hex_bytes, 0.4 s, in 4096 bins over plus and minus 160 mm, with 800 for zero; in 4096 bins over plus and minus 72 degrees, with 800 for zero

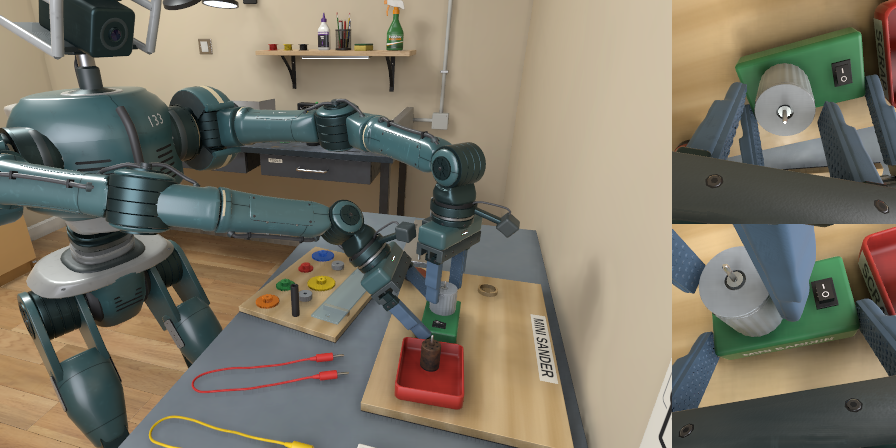R 149 430 628, 69 69 -23, -31 -1 -95, 103. L 177 387 637, -1 100 0, -72 -1 -69, 56. Base. Camera 469, 0 39 92, 100 1 0

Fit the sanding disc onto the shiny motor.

8008008008008008002656156BE61D7FD80975258D800800800
